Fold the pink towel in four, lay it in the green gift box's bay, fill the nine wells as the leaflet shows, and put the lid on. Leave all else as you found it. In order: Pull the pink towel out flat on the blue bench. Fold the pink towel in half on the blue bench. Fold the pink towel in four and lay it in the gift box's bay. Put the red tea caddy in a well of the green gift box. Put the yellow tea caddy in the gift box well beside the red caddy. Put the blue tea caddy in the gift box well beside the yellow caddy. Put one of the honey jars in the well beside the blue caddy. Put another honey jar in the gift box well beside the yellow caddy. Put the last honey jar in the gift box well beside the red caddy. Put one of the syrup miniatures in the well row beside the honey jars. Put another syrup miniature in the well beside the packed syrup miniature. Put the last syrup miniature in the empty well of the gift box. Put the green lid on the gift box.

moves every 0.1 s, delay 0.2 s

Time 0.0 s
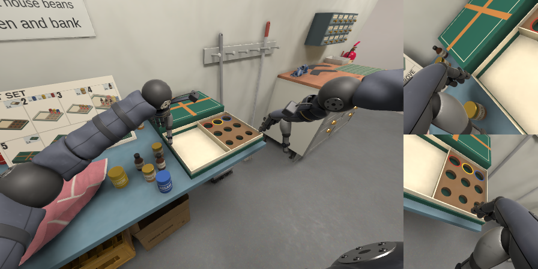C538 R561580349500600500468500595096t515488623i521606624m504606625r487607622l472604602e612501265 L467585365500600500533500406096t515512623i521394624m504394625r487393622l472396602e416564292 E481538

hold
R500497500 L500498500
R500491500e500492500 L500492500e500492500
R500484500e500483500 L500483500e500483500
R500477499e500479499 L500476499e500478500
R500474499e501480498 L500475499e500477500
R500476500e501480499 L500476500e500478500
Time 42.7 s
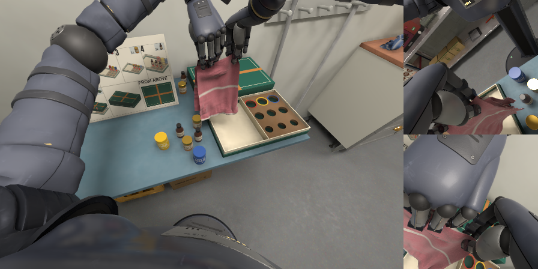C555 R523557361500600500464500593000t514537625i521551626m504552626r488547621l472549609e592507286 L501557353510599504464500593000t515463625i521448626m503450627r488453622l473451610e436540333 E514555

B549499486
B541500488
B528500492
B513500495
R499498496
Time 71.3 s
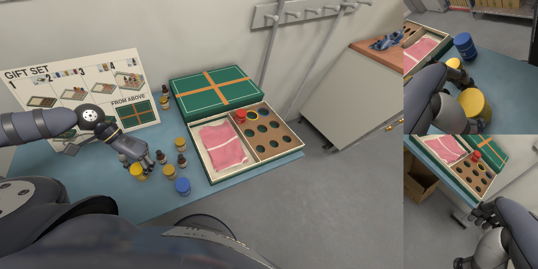C555 R620586259500600500448500586066t515506625i521587626m504587625r487587622l472589609e617581177 L445623299496596473401500515043t515485624i524427625m506426625r490460566l479461559e367550272 E514555

L500497500i499511498m499511497r500500497
L500487500m499512497r500500497l501499498
L500474500t502479496r500500497l500500498
L500464500r500500497l500500498
L502458500
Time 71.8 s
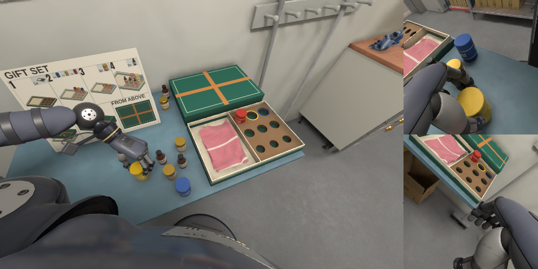C555 R620586259500600500448500586066t515506625i521587626m504587625r487587622l472589609e617581177 L445619299496596473401500515040t515482624i524427625m506426625r490460561l479460555e366549270 E514555

L508457504499497500500m500511497r500499497l500499498
L516460510499494500500
L528471518500490500500
L537483524500487500500t502478495r499499499l500499498
L543493527499485500500
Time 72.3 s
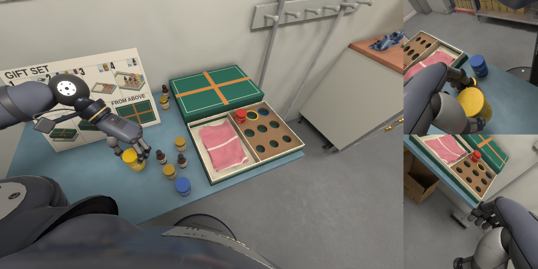C555 R620586259500600500448500586066t515506625i521587626m504587625r487587622l472589609e617581177 L452597304498596473400500506041t515483624i524428625m506426625r490459557l479460552e367549273 E514555

L545498528500484500500e517512542
L546500528500483500500r500498499
L545500528501483500500
L545500528501483499500
L545500528501483499500
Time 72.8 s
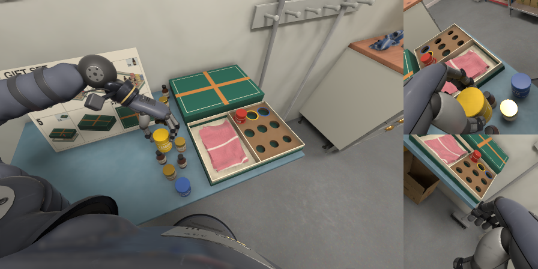C555 R620586259500600500448500586066t515506625i521587626m504587625r487587622l472589609e617581177 L475595317505596472402499479040t516482624i524428625m506426625r490458556l478459551e378556296 E514555

L546501528500483500500
L546501528500483500500
L545501529501484500500
L545500529501484500500e540499530
L545500528501483500500
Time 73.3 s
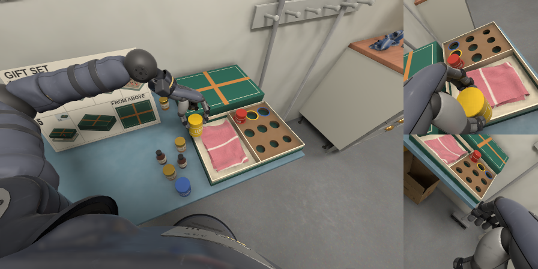C555 R620586259500600500448500586066t515506625i521587626m504587625r487587622l472589609e617581177 L500595333513596475413499450040t516482624i524428625m506426625r490457556l478459551e397559316 E514555

L545501528501483500500
L545501528501483500500
L545501528501483500500
L545501528501483500500
L545501529501483500500
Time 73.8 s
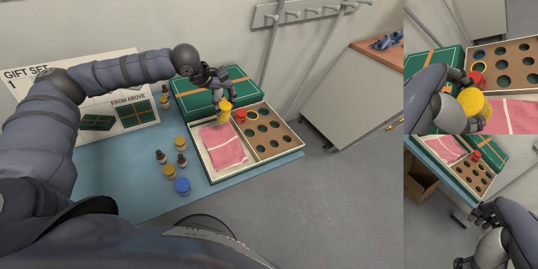C555 R620586259500600500448500586066t515506625i521587626m504587625r487587622l472589609e617581177 L525594348520596481433499426040t516482624i524428625m506426625r490457556l478459551e422559329 E514555

L544501529501483500500e551496508
L543503528501484501500e554493505
L539511524501486501500
L532521520501488500500
L520528514501491500500
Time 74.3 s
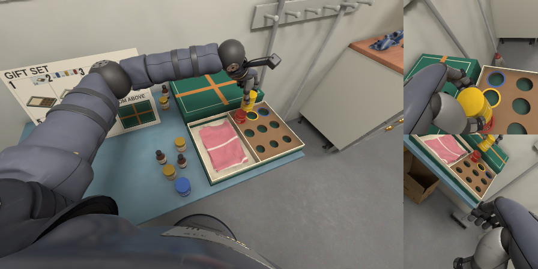C555 R620586259500600500448500586066t515506625i521587626m504587625r487587622l472589609e617581177 L552596365525596488460499408040t516482624i524428625m506426625r490457556l478459551e450557333 E514555

L509532508
L502530504500498500500
L499524502
L499514500
hold
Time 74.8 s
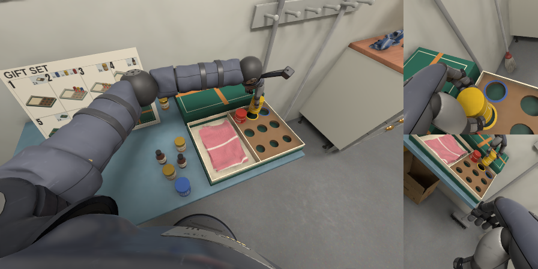C555 R620586259500600500448500586066t515506625i521587626m504587625r487587622l472589609e617581177 L559610369526596490468499405040t516482624i524428625m506426625r490457556l478459551e459565331 E514555

L499500500501500500500
hold
hold
L500503501
L500507502501500501500
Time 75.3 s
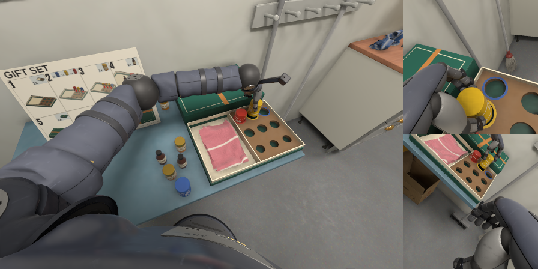C555 R620586259500600500448500586066t515506625i521587626m504587625r487587622l472589609e617581177 L558612369526596491468500405040t516482624i524428625m506426625r490457556l478459551e458566331 E514555

L500509502e501501499
L500509501e501501499
L500510500e501503499
L499512499
L499513500
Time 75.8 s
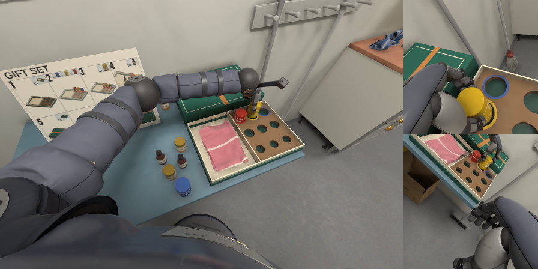C555 R620586259500600500448500586066t515506625i521587626m504587625r487587622l472589609e616581177 L558617370525596492468500405040t516483624i524428625m506426625r490457556l478459551e459568330 E514555

L500512501
L500507500
hold
hold
hold
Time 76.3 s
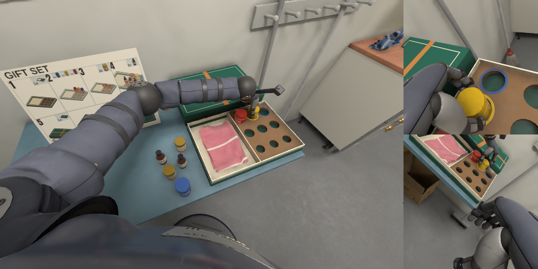C555 R620586259500600500448500586066t515506625i521587626m504587625r487587622l472589609e616581177 L558622370525596492468500405041t516483624i524428625m506426625r490457556l478459551e460570330 E514555

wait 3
Rt500499500i500501500
Rt500496500i500506500m501503500r500494499l500499500 Lt500478496i498511498
Rt500489500i501512500m501509500r501472489l502482501
Rt500484499i502516499m502515500r502455465l506457489
Rt500486498i502510499m502515500r502463450l507451463
Ri502506498m501510499r502483458l503471452
Rl501493464
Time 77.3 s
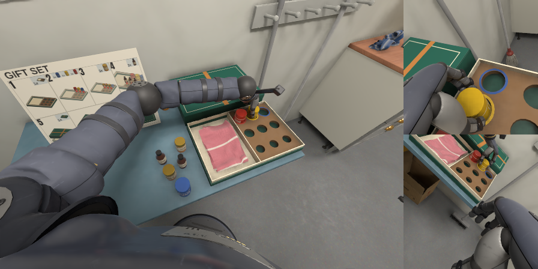C555 R620586259500600500448500586093t515493624i523602625m505599626r489548599l477556605e616581177 L558622370525596492468501405041t515483624i524428625m506427625r490457556l478459551e460570330 E514555

Rm500502500l499503487
Ri500501500r500500498l500501497
Rl501500498
Rl501500498
R497498502500499500500t500510501i500489501m500494500 Lt501485498i499507499m500507498
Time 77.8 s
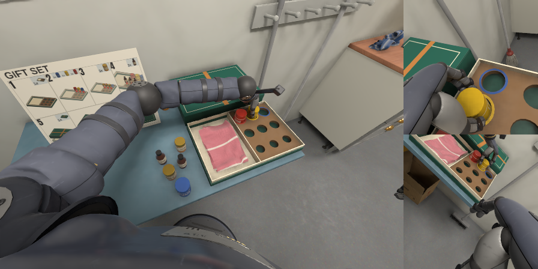C555 R620586259500600500448500586096t515488623i524606624m506607625r490540567l478539561e616581177 L558622370525596492468501405041t515483624i524428625m506427625r490457556l478459551e460570330 E514555

R489491507500496500500t500516501i500484501m500488500 L499499501t500496500i500502500m500502500
R479482514500492500500t500515501m500488500 L499498501t500501500i500499500m500499500
R470474521500488500500t500505500i500495500m500488500 L500497500t500502500i500497500m500497500
R464470524500486500500t500503500i500498500m500499500e527473529 L500493500t500503500i500496500m500496500
R462469525500485500500t500509500i500495500m500498500r500500499l500500499e527468534 L500483500t500504500i500493500m500495500r500500501l500500501
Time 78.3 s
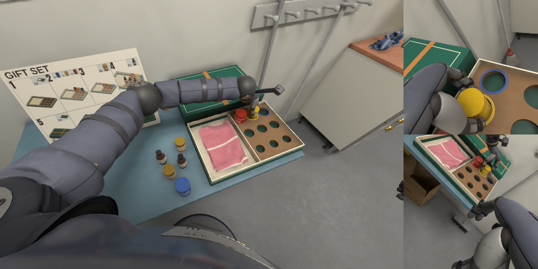C555 R612579264500600500439500579073t515504624i524590625m506593625r490540566l479539560e623574182 L558621370525596492469501405045t515485625i524426626m506425625r490457556l478459551e459570330 E514555

R462469525500485500500t500502500i500499500r499500500l500500499e525462535 L499473500t500509500i500488500m500489500r500503503l500501503
R462470525500485501500t500507500i500497500m500494499r500500499 L499464500t500507500m500491500r500502506l501503504
R461471525500484501500t500497500i500501500m500496500r500500501l500500501 L500459500r500500504l501502505
R459473524500483501500 L500457500r500500503e499477503
R457476524500483501500 L500457499r500500502e501474503
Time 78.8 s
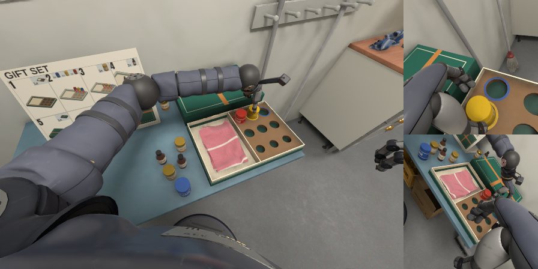C555 R593564277500600500420500561064t515509624i524587625m506589625r490540565l479539559e636552203 L558608370525596492469501405064t515493625i524414626m506414625r490459560l478461554e459562331 E514555

R455480523501482501500 L499457499r500500502l500500502
R454485521501481500500 L496457498500501500500r500500502
R454491519500481500500e492460544 L489458496500502500500t500499500r500500502l500500502
R454497516500482501500 L478464492501503501500
R454505512501482501500 L465475487501504502500r500500502l501500501
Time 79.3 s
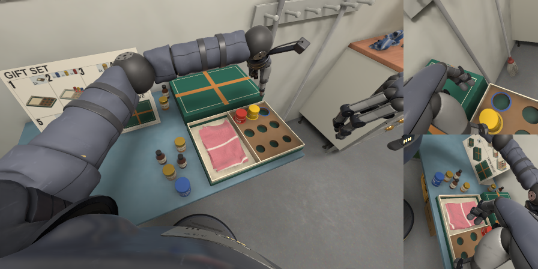C555 R568553289500600500404501529067t515506624i524588625m506588625r490540566l478539560e635528228 L557584369525596492468501405066t515494625i524413626m506413625r490459564l478461558e457550333 E514555

R454512509501481501500 L457486484501506502500r500501501
R453519506500483500500e482484544 L453495482501507502500r500501501e451499499
R452524504500485500500e480486543 L451500482501507502500e449500495
R453528501501488501500e479491541 L450501481501507502500
R454530498501491501500e478495539 L450500481501506502500
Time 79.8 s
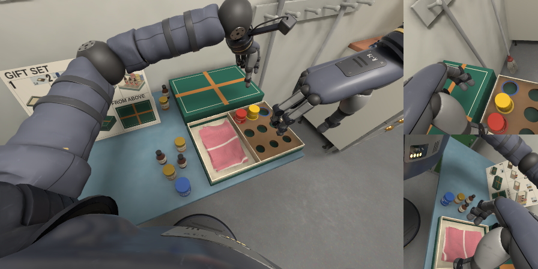C555 R540560295501600499400500493067t515506624i524588625m506588625r490540566l478539560e626517252 L533575360521597493457503410065t515493625i524413626m506413625r490460566l479461559e434547332 E514555

R456532496500493500500e475496539 L451500480501506503500
R458534495500495500500e473498538 L451501481501507503500
R459536493500497501500e472498534 L451501482501507502500
R460537492e468497533 L450501481500507502500
R461537492e464497532 L450500480500507503500
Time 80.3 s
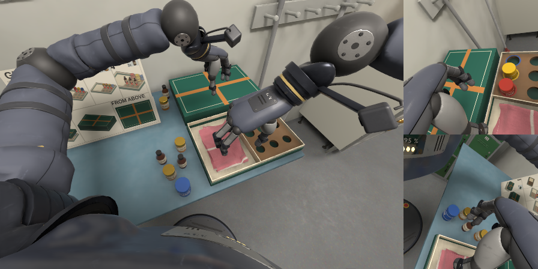C555 R518576293500600499402500481067t515506624i524588625m506588625r490540566l478539560e611515274 L509574351517598494448504415065t515493625i524413626m506413625r490460566l479461559e407549323 E514555

R462537491501500500500e459496531 L451500481501507503500
R462538490e453497530 L452501481501507502500
R462538491e447496527 L452500481501507502500
R463538492e442494522 L451500481501506502500
R468535493e443494516 L451499481501506502500
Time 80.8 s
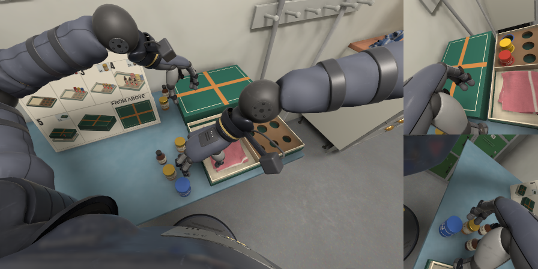C555 R496597288500600499402500479067t515506624i524588625m506588625r490540566l478539560e586513291 L481575340512599494437503422065t515493625i524413626m506413625r490460566l479461559e382549302 E514555

R481530496 L451500481501507503500
R493522499 L452500481501507503500
R499511500 L453500481501507502500
L453499481501507502500
L452499481501507502500
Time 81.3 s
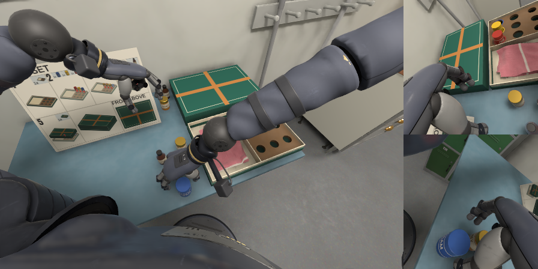C555 R484613285500600500402500480067t515506624i524588625m506588625r490540566l478539560e567513297 L451575329507600496427502432065t515493625i524413626m506413625r490460566l479461559e367548271 E514555

L451500482502507503500
L451500482502506503500e500503452
R501500500 L451500482501506502500e502507455
L452500481501507502500
L455504482501507503500
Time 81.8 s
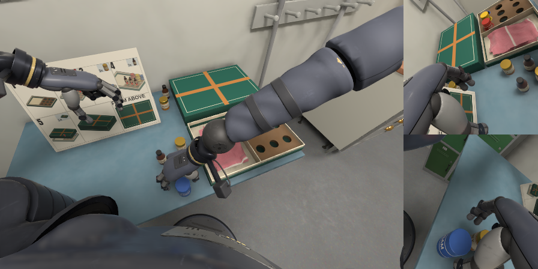C555 R484613286500600500402500480067t515506624i524588625m506588625r490540566l478539560e567513297 L424575318503600498419502441065t515493625i524413626m506413625r490460566l479461559e365548241 E514555

L463515486501506503500
L473523491
R500500500 L486525496500502501500
L496521499
L501511500
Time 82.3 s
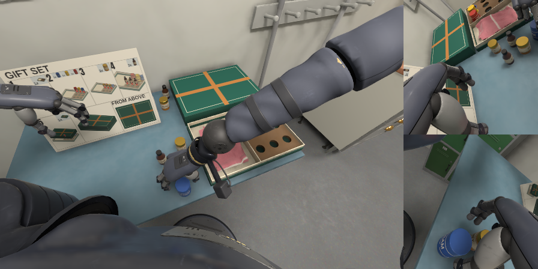C555 R485613286500600500402500480067t515506624i524588625m506588625r490540566l478539560e567513297 L407583312500600500414500448065t515493625i524413626m506413625r490460566l479461559e368550227 E514555

hold
hold
R500508500t500501500i500498500m500498500e499507504
R499516500t500505500i500495500m500495500e495511506
R499518500i500495500e491510506 L500500500
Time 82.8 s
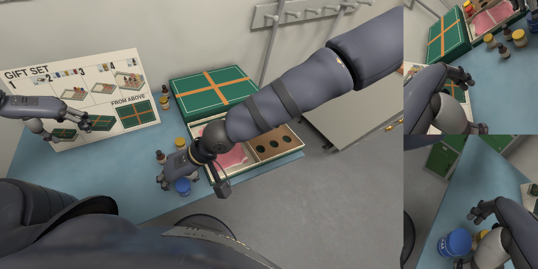C555 R484614286500600500402500480067t515506624i524588625m506588625r490540566l478539560e567514297 L407586312500600500414500449065t515493625i524413626m506413625r490460566l479461559e368550226 E514555

R500517500t500505500i500495500m500495500e490507504
R500514499t500504500i500495500m501495500e490504503
R501510499t500504500i500495500m501495500
R501505500t500504500i500495500m500495500
Rt500504500i500495500m500495500
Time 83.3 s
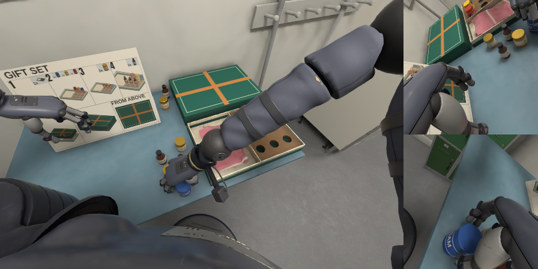C555 R484622285500600500402500480053t515512624i524580625m506580626r490540566l479539560e562517299 L407586312500600500414500449065t515493625i524413626m506413625r490460566l479461559e368550226 E514555

Rt500504500i500495500m500495500
R500500500t500504500i500495500m500495500
Rt500499500i500495500m500500499
Rt500506499i499498500m500497499r500500499l500500499
Rt501515498i499496499m500494498r500500497l501500497
